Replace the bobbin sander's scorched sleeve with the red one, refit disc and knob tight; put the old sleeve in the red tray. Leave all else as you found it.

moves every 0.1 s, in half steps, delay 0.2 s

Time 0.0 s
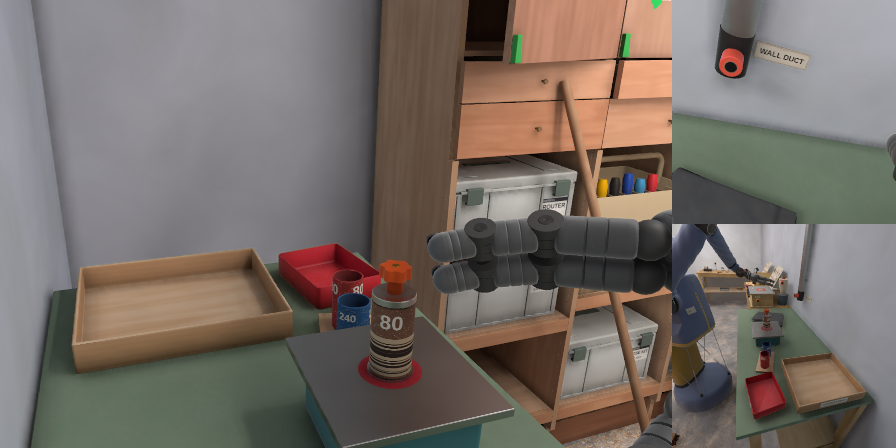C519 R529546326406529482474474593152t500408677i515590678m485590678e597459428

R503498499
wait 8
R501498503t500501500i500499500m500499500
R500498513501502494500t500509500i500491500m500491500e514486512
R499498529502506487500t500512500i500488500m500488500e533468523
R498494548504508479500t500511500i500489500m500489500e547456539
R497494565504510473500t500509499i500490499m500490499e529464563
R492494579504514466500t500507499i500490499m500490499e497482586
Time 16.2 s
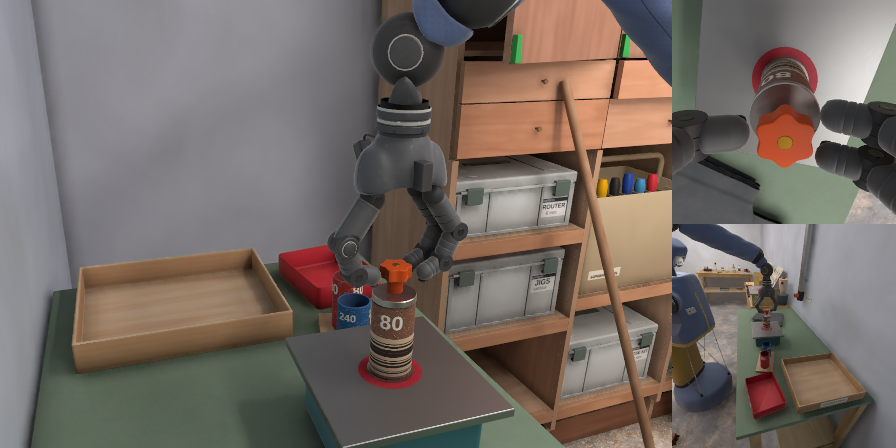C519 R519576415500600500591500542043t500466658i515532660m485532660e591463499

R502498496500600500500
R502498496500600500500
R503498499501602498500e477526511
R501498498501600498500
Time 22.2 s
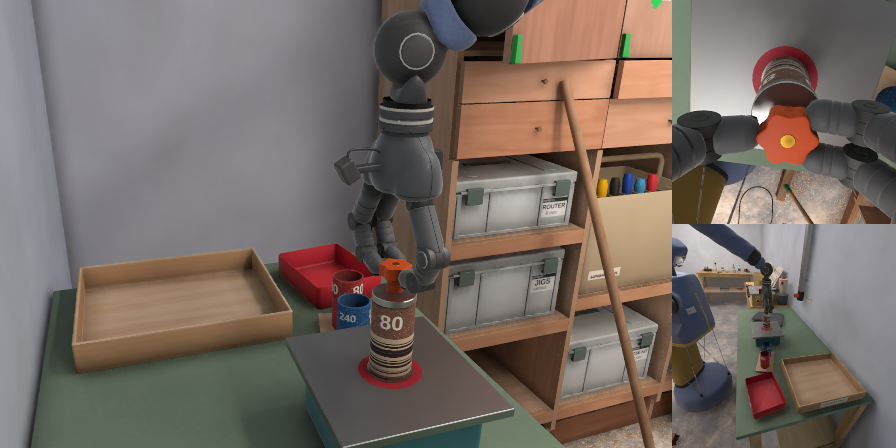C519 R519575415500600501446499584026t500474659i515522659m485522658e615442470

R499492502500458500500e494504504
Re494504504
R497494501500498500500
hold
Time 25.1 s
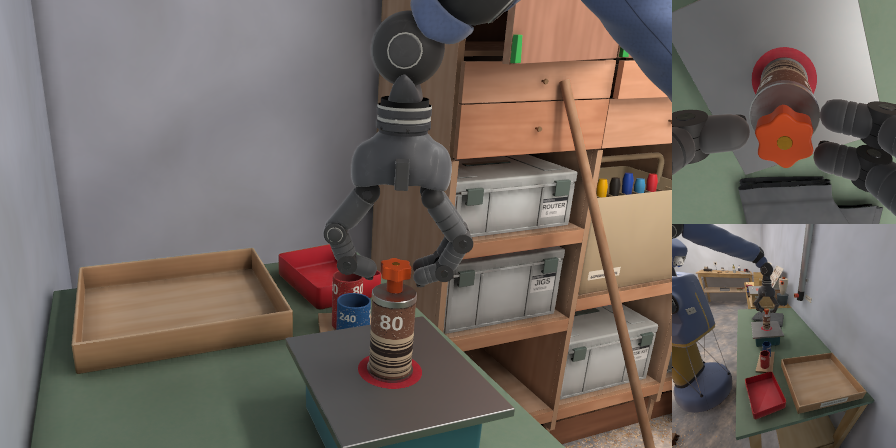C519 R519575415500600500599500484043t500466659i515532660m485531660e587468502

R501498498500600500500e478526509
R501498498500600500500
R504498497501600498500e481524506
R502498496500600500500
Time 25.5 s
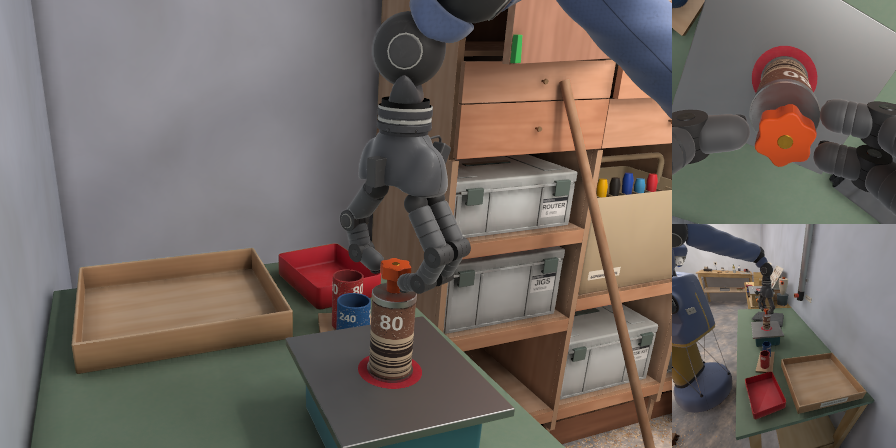C519 R519575415500600500561500421043t500466659i515532660m485531660e583473505

R502498496500602500500
R503498499500600500500e481522506
R503498499500594500500e489512504
R502498496500590500500e503492495
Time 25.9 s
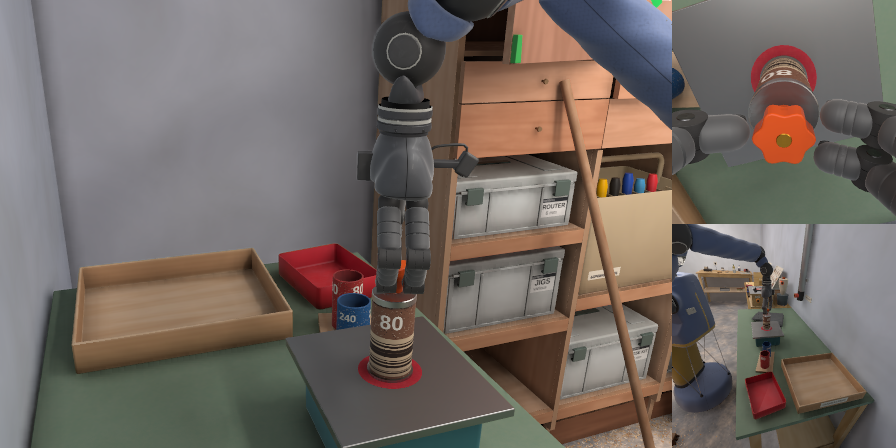C519 R519575415500600500492500400043t500466659i515532660m485531660e579478507

R502498496500594500500e502496496
R504496497500596500500
R503498499500596500500e485524508
R500498500500592500500e495508502
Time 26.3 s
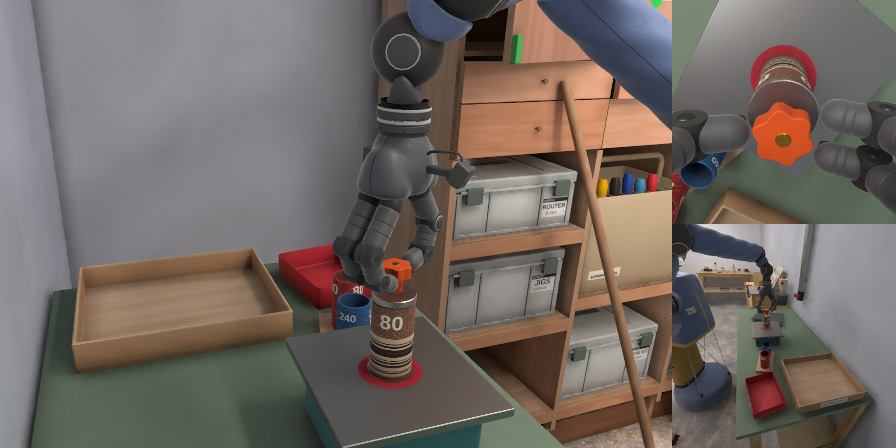C519 R519575415500600500430500429043t500466659i515532660m485531660e579478507

R502496496500584500500e507490495
R504496496500554500500
R504498497
hold
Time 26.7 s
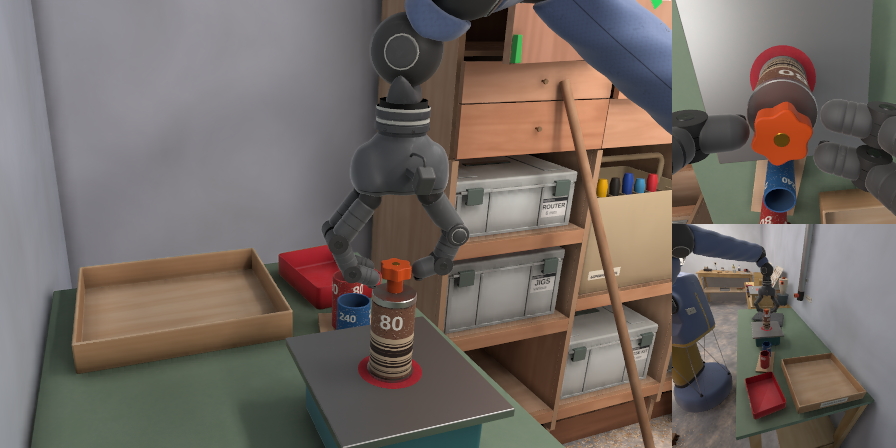C519 R519575415500600500401500489043t500466659i515532660m485531660e579479507

hold
R504498497500498500500t500505500i500496500m500496501e506490496
R504496497500496500500t500512500i500489500m500489501e511482492
R504494497500494500500t500505498i500496499m500497499
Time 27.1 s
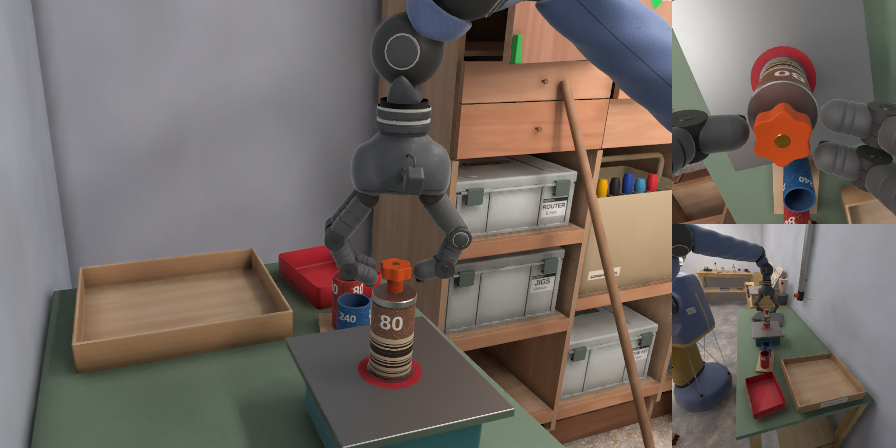C519 R519575415500600500400500497043t500466659i515532660m485531660e579479507

Rt500501500i500498500m500498500
R501498498500496500500t500499498i500498499m500497498
R501498498502494501500t500507496i500491497m500490497
Rt500515492i500486494m500486494
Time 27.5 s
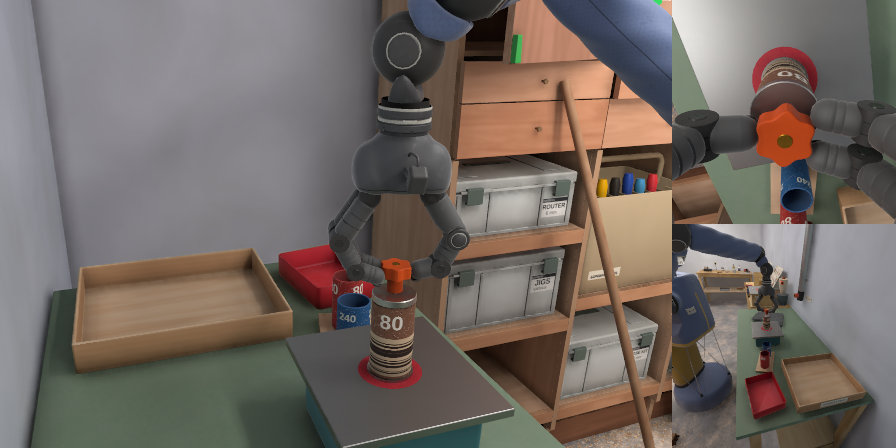C519 R519575415500600500400500494031t500472658i515526660m485526660e581476506

R502496496500490500500t500516492i500486494m500486494
R504496497500456500500t500517492i500486494m500486494
R504494497500420500500e513482493
R502494496500402500500t500516493
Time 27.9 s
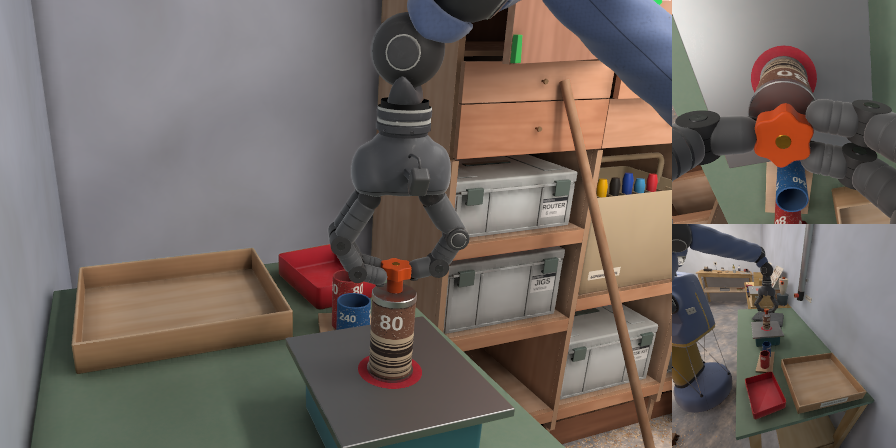C519 R519576415500600500401500489026t500474657i515523659m485522659e581476506

R502494496500398500500t500515493i500487495m500487495e519476489
R502496496500400500500t500514493
R504496497500400500500t500513494i500488495m500488495e521476486
R504496497500400500500t500512494i500489495m500489495
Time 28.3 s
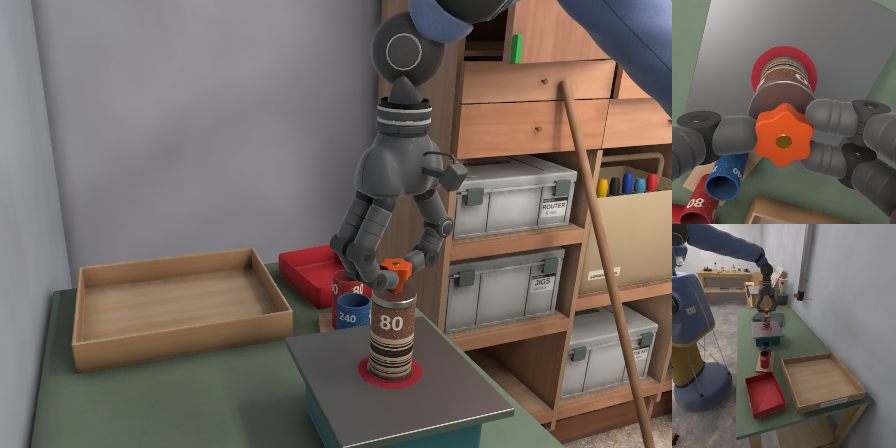C519 R519575415500600500428500431025t500474658i515523659m485522659e584472504

R504496497500398500500t500512495i500489496m500489496e519476485
R503494499500398500500t500511495i500490496m500490496
R503496499500398500500e521476481
R503496499500400500500
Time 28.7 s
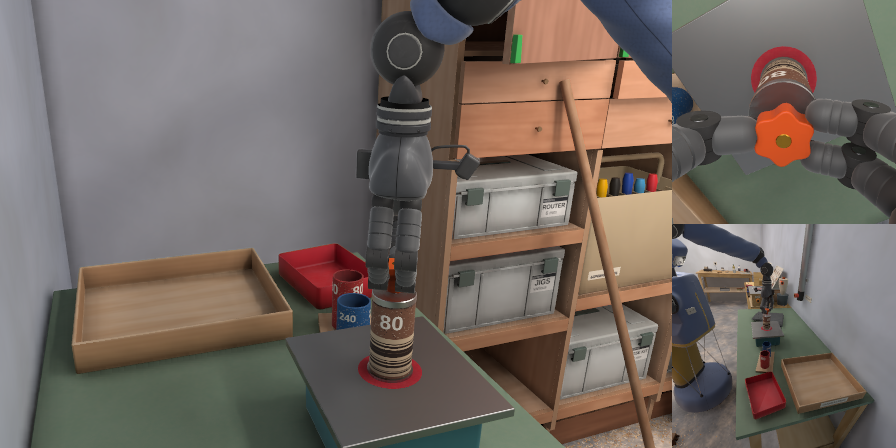C519 R519575415500600500493500400025t500474658i515523660m485522659e589466501

R503494499500400500500t500510496i500490496m500491496e521474479
R503494499499398502500i500491496
R503496499499398502500e523474476
R503494499500396500500
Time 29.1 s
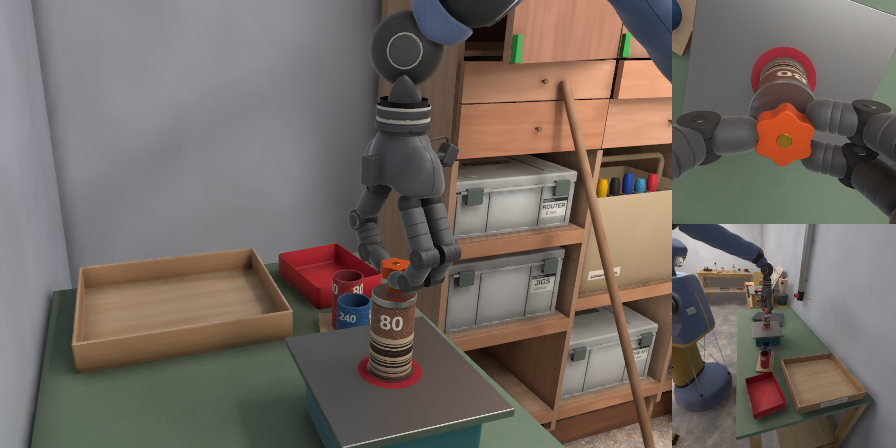C519 R519575415501600500563500422026t500474658i515523660m485522660e593461496

R503494499502394501500
R503494499499394502500e525476472
R503494499499396502500
R503494499500396500500
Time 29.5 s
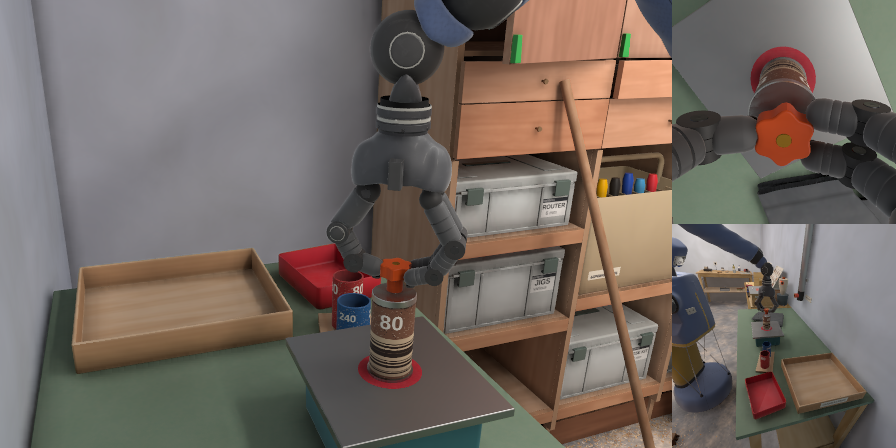C519 R519575415500600500599500488026t500474658i515523660m485522660e599455491

R503494499500394500500e525476463
R503494499500394500500
R503494499500394500500
R501494498500396500500e523480462
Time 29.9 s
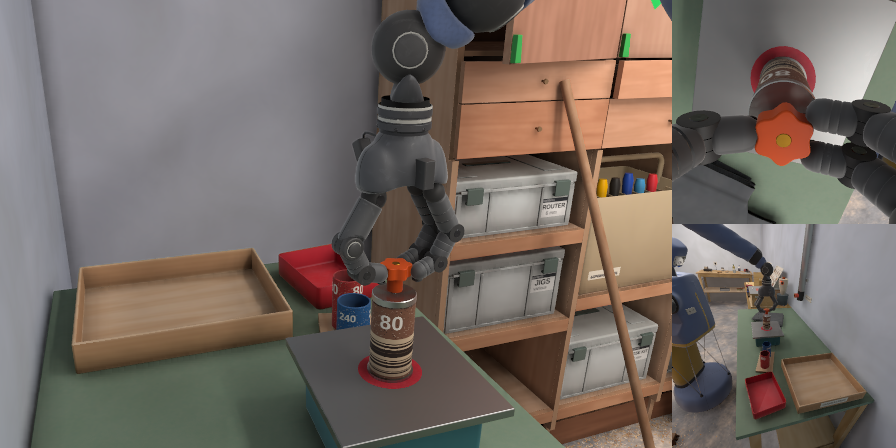C519 R519575415500600500580500561026t500474658i515523660m485522660e605449484

R501494498500394500500
R501494498500392500500e527482455
R501494498500392500500
R503492499500396500500e510492480
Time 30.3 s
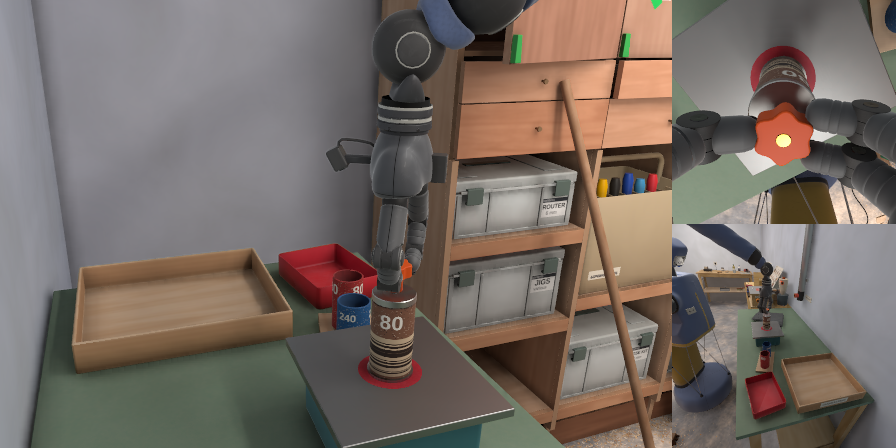C519 R519575415500600500514500599026t500474658i515523660m485522660e611444476

R503494499500402500500e498500499
R501494498498404499500e496502504
R503492499500406500500t500509496e497502501
R504492497500432500500e496502500
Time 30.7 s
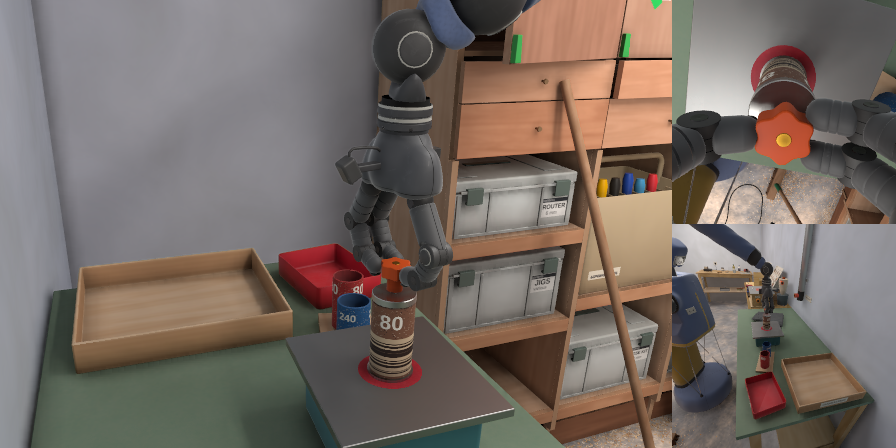C519 R519575415500600500441500581026t500474658i515523660m485522660e615442471

R502494496500470500500m500492496
hold
hold
Rt500506497i500494497m500494497e491506509
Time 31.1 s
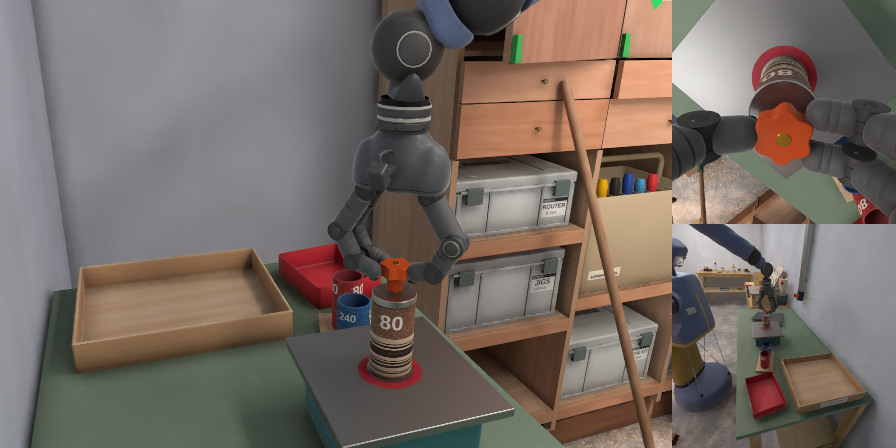C519 R519575415500600500410500544026t500474659i515523660m485522660e615442471

R504496497500504500500t500501499i500499499m500499499
Rt500499500i500501500m500501500e484510519
R504498497502504501500t500498500i500502500m500502500e480512522
R501500498502506501500t500496500i500503500m500503500e480512522
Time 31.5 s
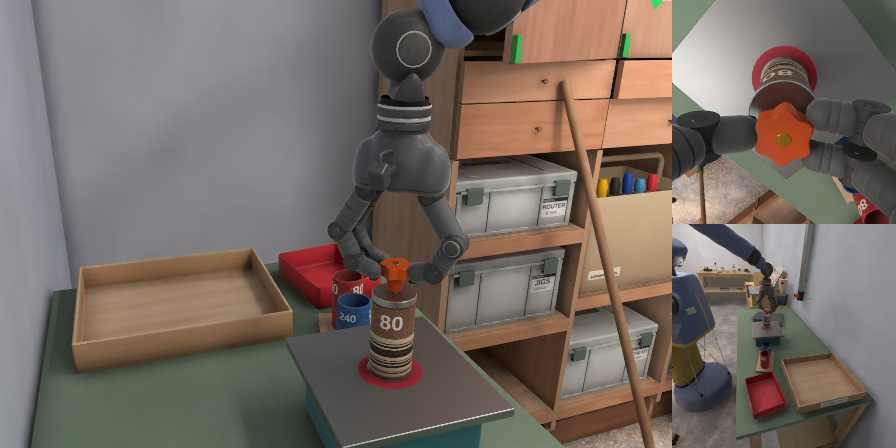C519 R519575415500600500411500545027t500473659i515523660m485522660e614443472

R501500498500512500500t500494501i500505500m500506500e476516526
R502500496500546500500t500493500i500508500m500509500e459530551
R501500498500584500500t500496500i500506500m500506500
R501500498500602500500
